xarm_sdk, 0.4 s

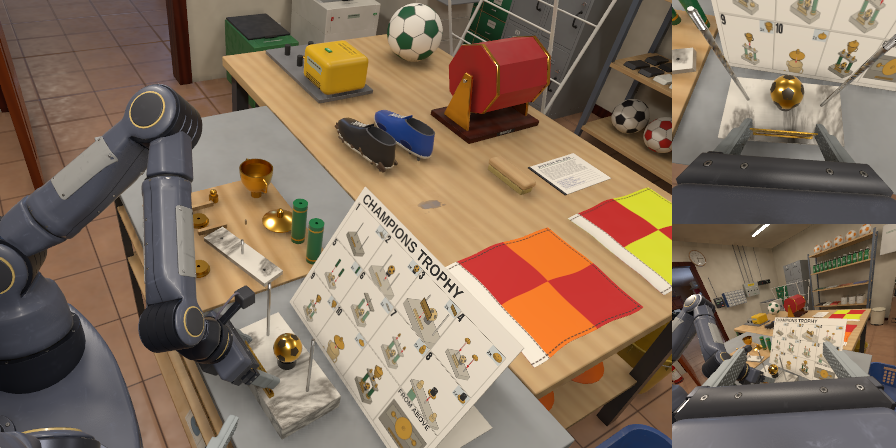R 283 -344 357, 75 66 -7, 65 -75 -12, 110. L 385 -57 82, 60 4 -80, 7 -100 1, 89. Base. Camera 155 -562 876, 44 62 -65, 86 -50 10
right.set_servo_cartesian([283.5, -344.2, 357.4, -119.8, -81.8, -19.0])
right.set_gripper_position(850)
left.set_servo_cartesian([385.5, -56.8, 82.5, 179.6, -37.0, 4.6])
left.set_gripper_position(689)
base.move(0.0, 0.0, 0.0)

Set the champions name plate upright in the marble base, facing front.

right.set_servo_cartesian([282.9, -344.3, 357.5, -120.1, -81.8, -18.6])
left.set_servo_cartesian([385.8, -57.2, 71.1, 179.8, -37.1, 4.5])
left.set_gripper_position(613)
